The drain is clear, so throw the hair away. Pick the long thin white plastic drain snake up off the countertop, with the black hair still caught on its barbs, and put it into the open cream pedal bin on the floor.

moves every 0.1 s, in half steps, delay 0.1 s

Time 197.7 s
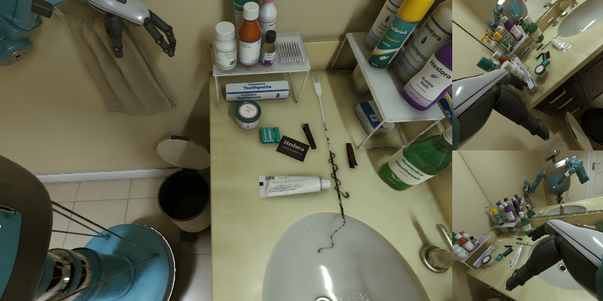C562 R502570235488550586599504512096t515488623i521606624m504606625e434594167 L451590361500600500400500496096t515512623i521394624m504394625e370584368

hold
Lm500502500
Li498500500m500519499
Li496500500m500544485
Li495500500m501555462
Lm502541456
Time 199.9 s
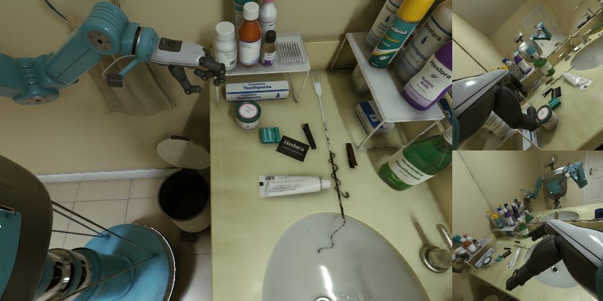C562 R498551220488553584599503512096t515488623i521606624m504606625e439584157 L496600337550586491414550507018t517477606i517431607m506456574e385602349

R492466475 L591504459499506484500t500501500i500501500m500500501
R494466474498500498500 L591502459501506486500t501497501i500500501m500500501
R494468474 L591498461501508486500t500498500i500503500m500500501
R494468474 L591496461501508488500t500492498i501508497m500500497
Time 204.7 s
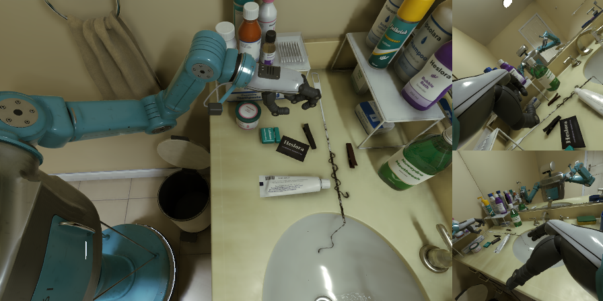C562 R496587211488554583599503512096t515488623i521606624m504606625e442613130 L541609331542591496410542509014t517473607i517433608m506457574e450629348

L575560540507488534500
L571560540509486533500
L569560539509486533500
L565560535507486534500
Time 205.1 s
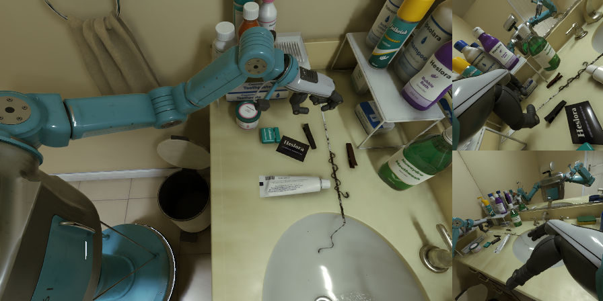C562 R496587211488554583599503512096t515488623i521606624m504606625e442613130 L553621339521598502402521503014t517473607i517433608m506457574e460618344

L557560532507488532500
L544554525508490525500
L532546520505492518500
L521538514503496508500
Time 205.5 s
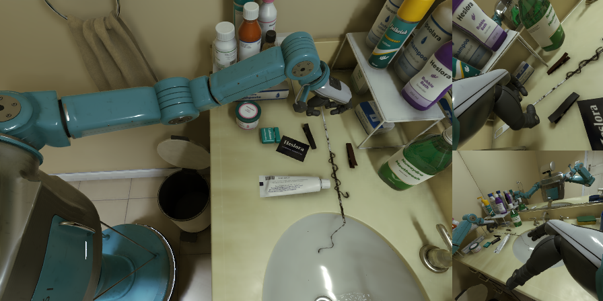C562 R496587211488554583599503512096t515488623i521606624m504606625e442613130 L563633346499600507400499496014t517473607i517433608m506457574e469603336

L513530509
L506516505
L502506502
hold
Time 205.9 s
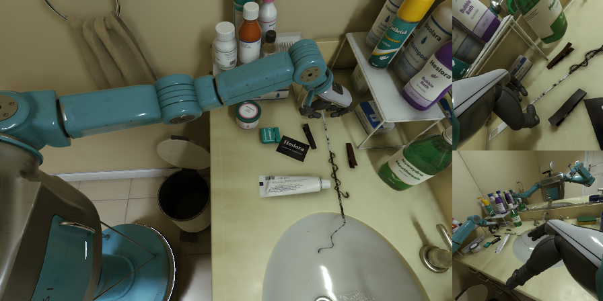C562 R496587211488554583599503512096t515488623i521606624m504606625e442613130 L564636347499600507400500496014t517473607i517433608m506457574e470602335

hold
L502502502
L504506504
L504508504
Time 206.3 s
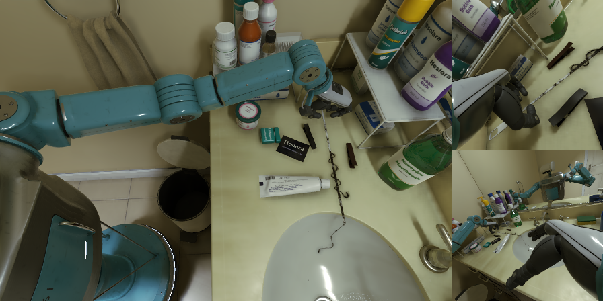C562 R496587211488554583599503512096t515488623i521606624m504606625e442613130 L564637347499600507400500496014t517473607i517433608m506457574e470601335

L504510504
L504510504502500500500
L502510502
L502512502
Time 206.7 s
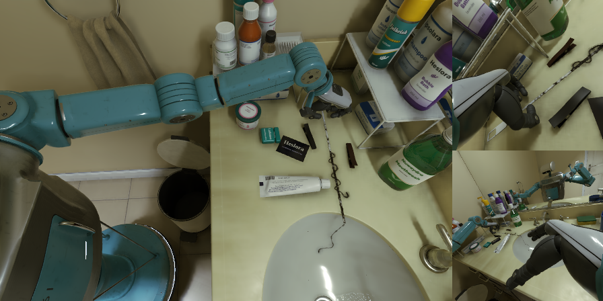C562 R496587211488554583599503512096t515488623i521606624m504606625e442613130 L565639348499600508400500496014t517473607i517433608m506457574e471600334

L500512502
L500510500
L500512500
L500512500
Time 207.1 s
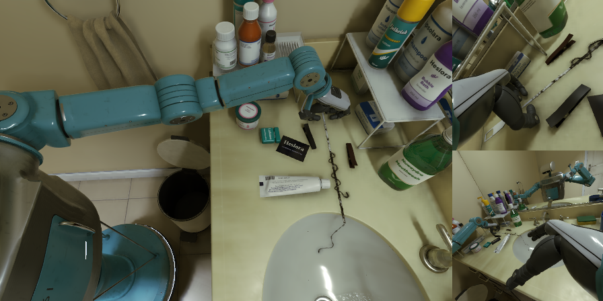C562 R496587211488554583599503512096t515488623i521606624m504606625e442613130 L565642348500600508400500496013t517473607i517433607m506457574e471601334

L500512500
L500500500
Li500499501
hold
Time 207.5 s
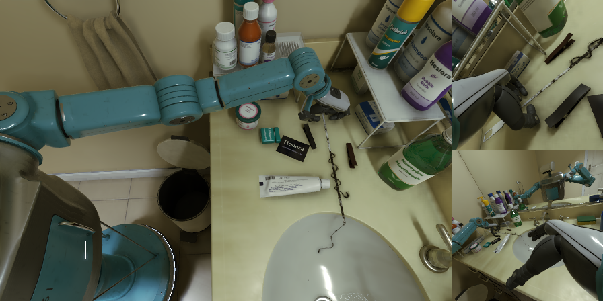C562 R496587211488554583599503512096t515488623i521606624m504606625e442613130 L565642348500600508400500496014t517473606i517433607m506457574e471601334

hold
hold
hold
Lt500497500i500502500
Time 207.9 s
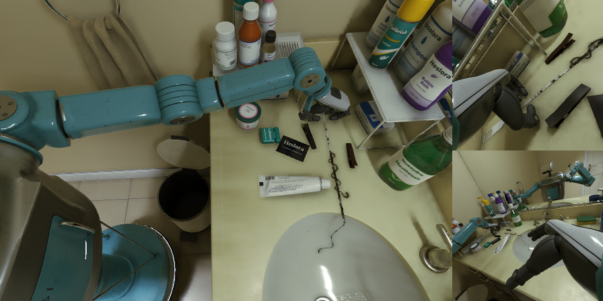C562 R496587211488554583599503512096t515488623i521606624m504606625e442613130 L565642348500600508400500496014t517473606i517433608m506457574e471601334

Lt500495500i500505500
hold
Li501505500
Li501505500
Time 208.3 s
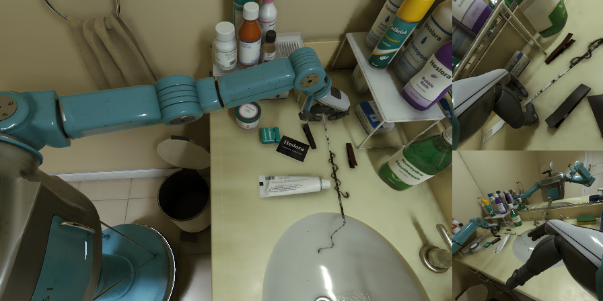C562 R496587211488554583599503512096t515488623i521606624m504606625e442613130 L565642348500600508400500496006t517469607i518438608m506457574e471601334

Lt501499500i501505500
Lt500498500i500505500
Lt500497500i500505500
Lt500496500i500505501
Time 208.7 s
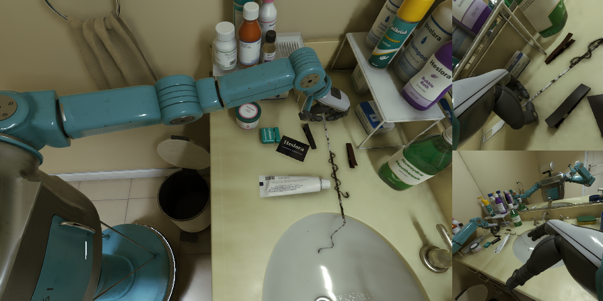C562 R496587211488554583599503512096t515488623i521606624m504606625e442613130 L565642348500600508400500496001t517466607i519444608m506457574e471601334

Lt500496500i500505500
Li500504500
Lt500497500
Lt500497500i500502500
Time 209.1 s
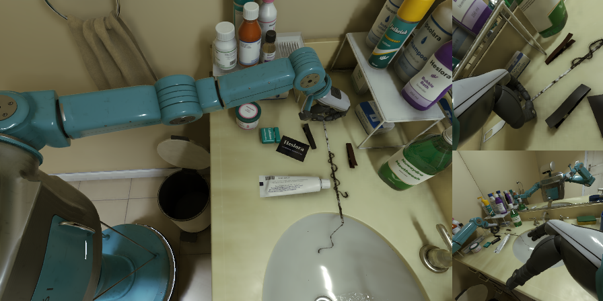C562 R496587211488554583599503512096t515488623i521606624m504606625e442613130 L565641348500600508400500496000t517463607i519448608m506457574e471601334

Lt500500499i500501499
L500504500t501498498i501503498m500500499
Lt501497497i501505497m500500497
hold
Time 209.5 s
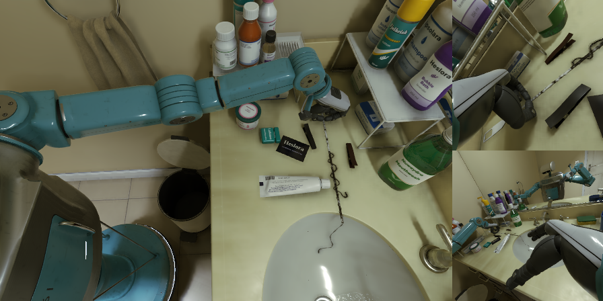C562 R496587211488554583599503512096t515488623i521606624m504606625e442613130 L565642348500600508400500496000t518463606i519448608m506457573e471601334

Lt500496498m500500497
L500498500m500500497
L498494500m500500497
L500488500m500500497
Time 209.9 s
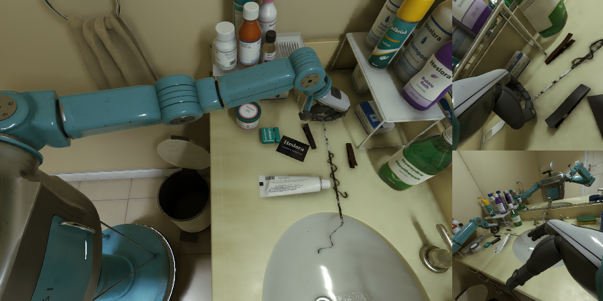C562 R496587211488554583599503512096t515488623i521606624m504606625e442613130 L565641348499600508400500496000t518463606i519448608m506456569e471601334

L500482500
L500476500m500500497
L498470500
L496460498500500498500m500500497
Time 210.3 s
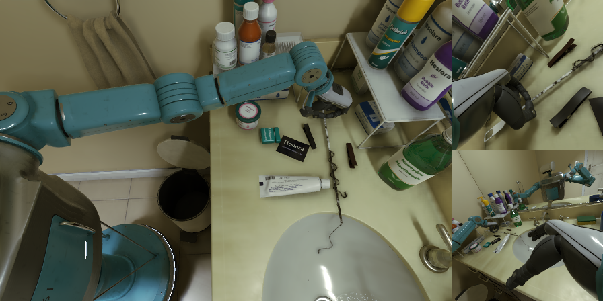C562 R496587211488554583599503512096t515488623i521606624m504606625e442613130 L565635348500600508400500496000t518463607i519448608m507456566e471599334

L494448498
L486430497498500498500
L480412496498498496500m500499498
L471406494498498494500
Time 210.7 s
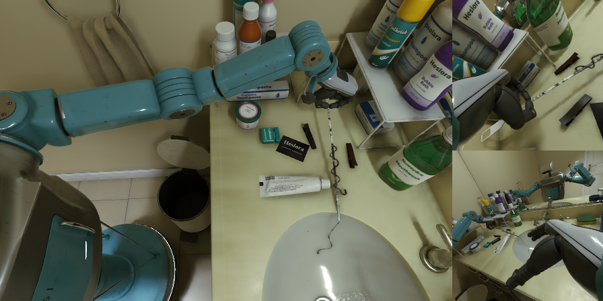C562 R496587211488554583599503513096t515488623i521606624m504606625e442613130 L562622347502600507400502495000t517463607i519449608m507456564e470598337

L465408493498500494500
L457412491498500494500
L453414490497498492500
L447418488497498492500
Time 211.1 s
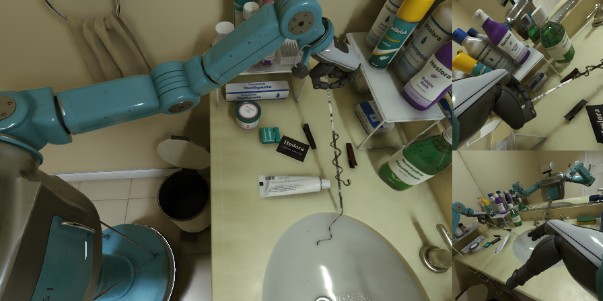C562 R496587211488554583599503513096t515488623i521606624m504606625e442613130 L554602345508599506401508494000t517464607i519449607m507455563e468598341

L443422489495498492500
L449436490495498492500
L459452491498498494500
L477476494
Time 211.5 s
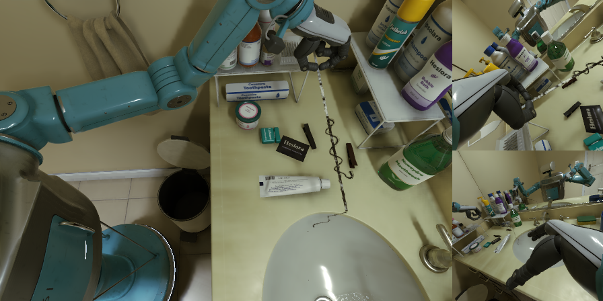C562 R496587211488554583599503513096t515488623i521606624m504606625e442613130 L543588343514599504401515492000t517464607i519449607m507455563e467598344

L494492496
L500500500498500500500
hold
L500500500500500500500
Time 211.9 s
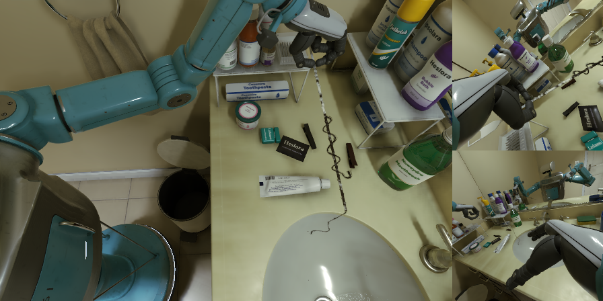C562 R496587211488554583599503513096t515488623i521606624m504606625e442613130 L542587343514599503401515492000t517464607i519449607m507455563e467598345

hold
hold
hold
hold
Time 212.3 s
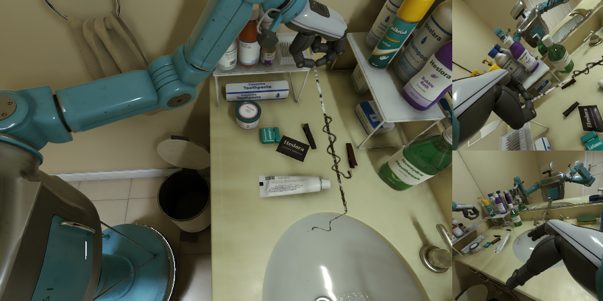C562 R496587211488554583599503512096t515488623i521606624m504606625e442613130 L542587343514599504401515492000t517464607i519449607m507455563e467598345

Lt501494497i500503499
hold
hold
hold
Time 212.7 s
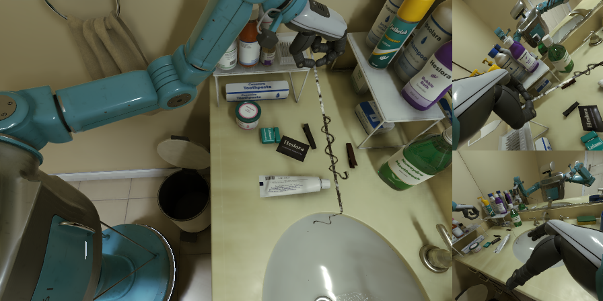C562 R496587211488554583599503512096t515488623i521606624m504606625e442613130 L542587343514599504401515492000t517463607i519449608m507455563e467598345

hold
hold
hold
hold
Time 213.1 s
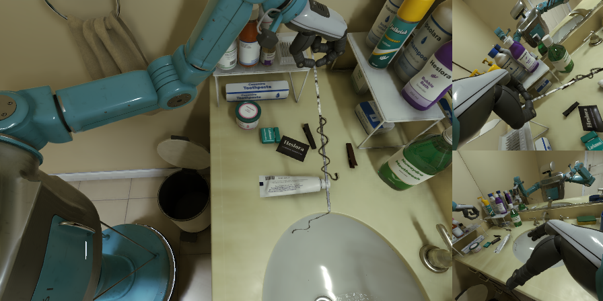C562 R496587211488554583599503512096t515488623i521606624m504606625e442613130 L542587343514599504401515492000t517463607i519448608m507455563e467598345

hold
hold
hold
hold
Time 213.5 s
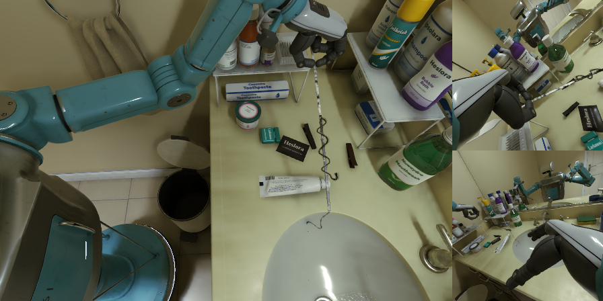C562 R496587211488554583599503512096t515488623i521606624m504606625e442613130 L542587343514599504401515492000t517463607i519448608m507455563e467598345

hold
hold
hold
hold
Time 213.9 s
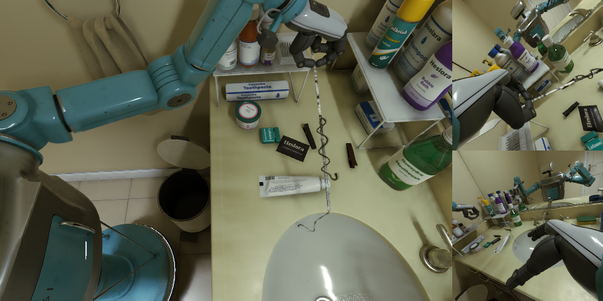C562 R496587211488554583599503512096t515488623i521606624m504606625e442613130 L542587343514599504401515492000t517463607i519448608m507455563e467598345

hold
hold
hold
hold
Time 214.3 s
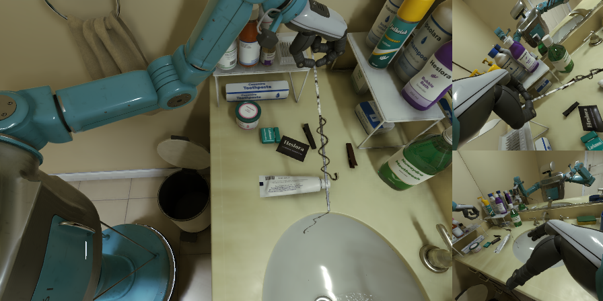C562 R496587211488554583599503512096t515488623i521606624m504606625e442613130 L542587343514599504401515492000t517463607i519448608m507455563e467598345

hold
hold
hold
hold
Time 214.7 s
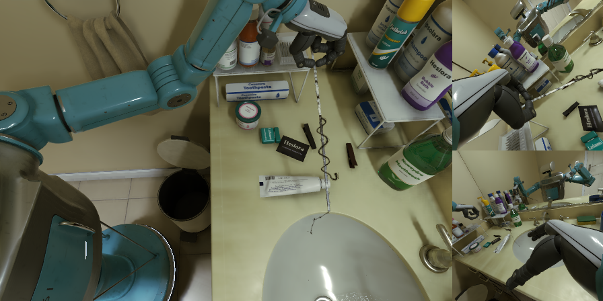C562 R496587211488554583599503512096t515488623i521606624m504606625e442613130 L542587343514599504401515492000t517463607i519448608m507455563e467598345

hold
hold
hold
hold
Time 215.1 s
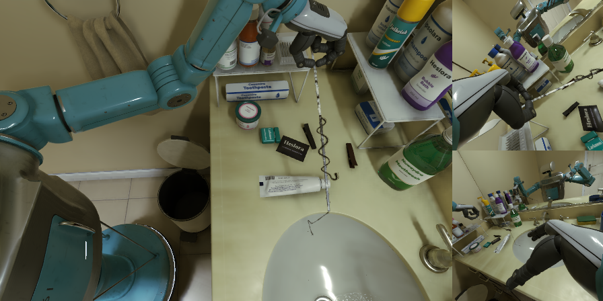C562 R496587211488554583599503512096t515488623i521606624m504606625e442613130 L542587343514599504401515492000t517463607i519448608m507455563e467598345

hold
hold
hold
hold
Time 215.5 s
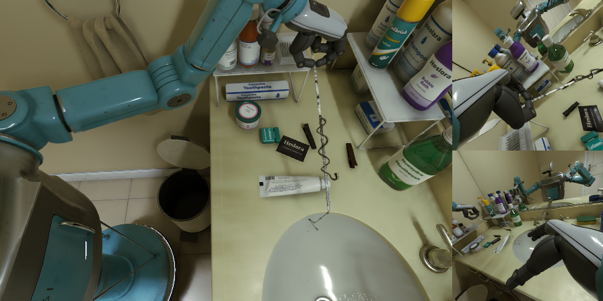C562 R496587211488554583599503512096t515488623i521606624m504606625e442613130 L542587343514599504401515492000t517463607i519448608m507455563e467598345

hold
hold
L503500492500500494500
L504500480497498488500
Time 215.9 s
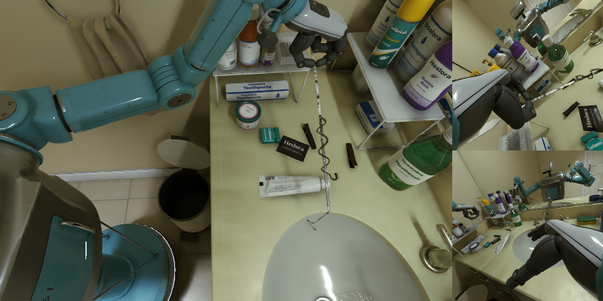C562 R496587211488554583599503512096t515488623i521606624m504606625e442613130 L543587342516599504402516492000t517463607i519448608m507455563e467599344

L506500469495496482500
L505500461492496477500
L502502452492498471500
L498504446491500465500
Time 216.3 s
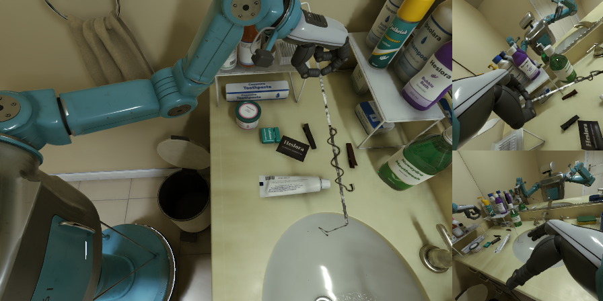C562 R496587211488554583599503513096t515488623i521606624m504606625e442613130 L544587332536593499407535488000t517463607i519448608m507455563e466608342

L493506444489500463500
L488510447489502463500
L480514449489504463500
L474516452489504465500
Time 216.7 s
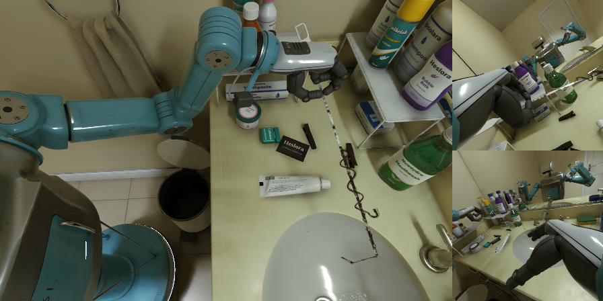C562 R496587211488554583599503513096t515488623i521606624m504606625e442613130 L542588320560579491420559486000t517463607i519448609m507455563e460624339

L468518454489506465500
L464520455491508465500
L457524459491510465500
L451528462491512465500
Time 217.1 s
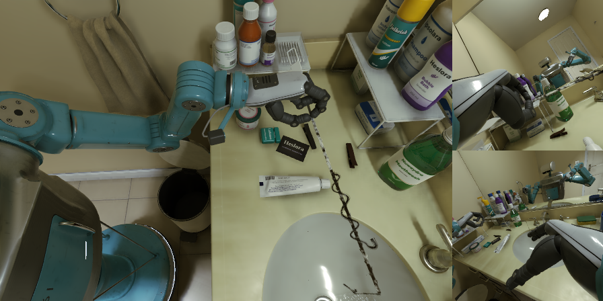C562 R496587211488554583599503513096t515488623i521606624m504606625e442613130 L535592312576562483436575486000t517463607i519448609m507455563e447641335

L443532464489514465500e401572492
L435536467491514465500t501496498i501504497
L424542472495516466500
L416546477497518466500
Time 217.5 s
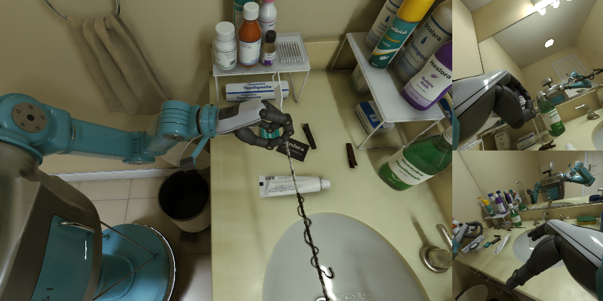C562 R496587211488554583599503513096t515488623i521606624m504606625e442613130 L521598304587540472456589487000t517463607i519448608m507455563e423655333

L411552485501520468500
L407556491506520471500
L406556502514518475500
L406556508522516476500
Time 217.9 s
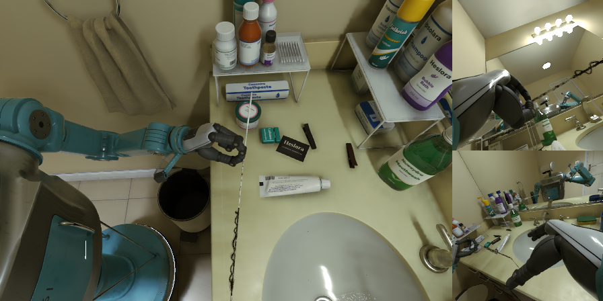C562 R496587211488554583599503513096t515488623i521606624m504606625e442613130 L499610302589521460477597498000t518463607i519449607m507455562e393655342

L413556515528512480500
L423554520533510483500
L432552524537506489500
L440550527540504493500t501495497i500501500
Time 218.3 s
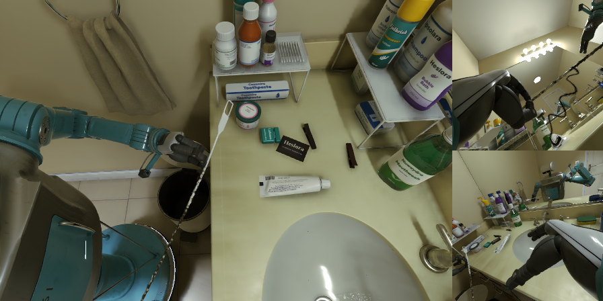C562 R496587211488554583599503513096t515488623i521606624m504606625e442613130 L482621306589521460488596524000t518464607i520450606m507455562e372641355

L446546528540502495500
L452544530538500497500
L458544531538498499500
L463544533540498499500
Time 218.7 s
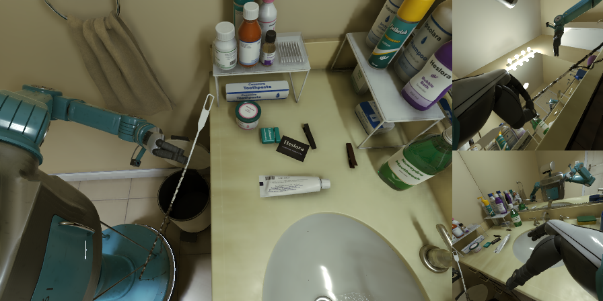C562 R496587211488554583599503513096t515488623i521606624m504606625e442613130 L471631312590530467490586550000t518463607i520450606m507455562e361627361

L465542533540496501500
L467542533538494503500
L471542532539494505500t501494496
L475544534539492505500
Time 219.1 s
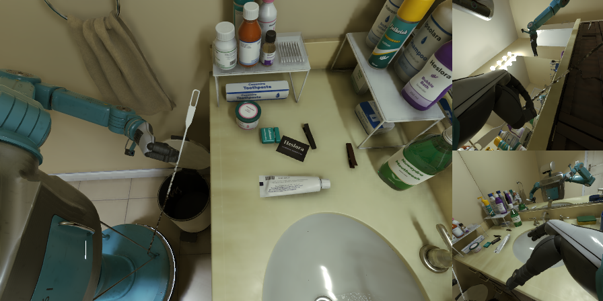C562 R496587211488554583599503512096t515488623i521606624m504606625e442613130 L464641320590540481486567572000t518463607i520450606m507455562e354616363

L477544534537492505500
L479544534537492505500
L483546535537490505500
L485550537537488505500
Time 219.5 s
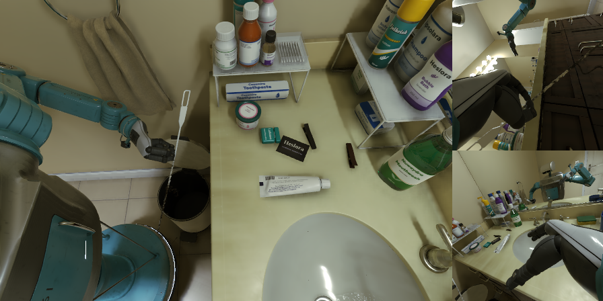C562 R496587211488554583599503512096t515488623i521606624m504606625e442613130 L460649327589545496479548585000t518463607i520450606m507455562e349609362

L489552539537488505500
L491552541536488503500
L495550539532490503500i500500501
L499548534528490504500
